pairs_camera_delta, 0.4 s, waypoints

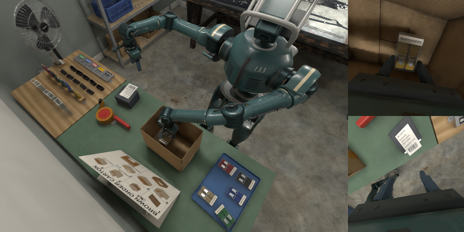R -222 -297 1005, 3 52 85, -58 -69 44, 71. L -28 103 1004, 3 53 85, -79 -50 34, 58. Base. Camera 1830, -3 -52 -85

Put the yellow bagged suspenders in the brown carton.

R: position x=+0 y=+0 z=+0 | L: position x=+1 y=+17 z=+27 rotation rx=+0.4 ry=+0.0 rz=+0.6 grip=+12 | base forward=+0 left=+0 turn_left=+0.0
